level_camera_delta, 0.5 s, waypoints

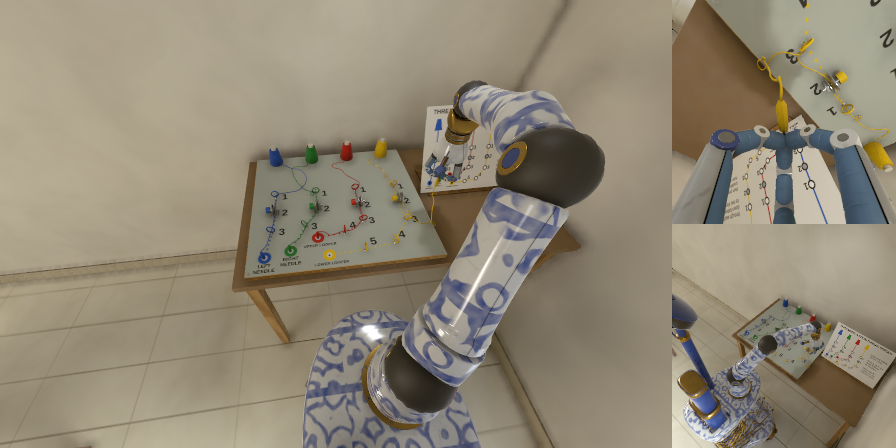R 322 492 582, 9 98 15, -46 -9 88, 0, tips 0 -7 133, 7 4 133, -6 4 132. Base. Head -6 51. Camera 1427, 0 78 62, 100 0 0

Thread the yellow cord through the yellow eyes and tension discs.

R469485490501507499500t500503498i496497497m503497497 B500500500 E501500
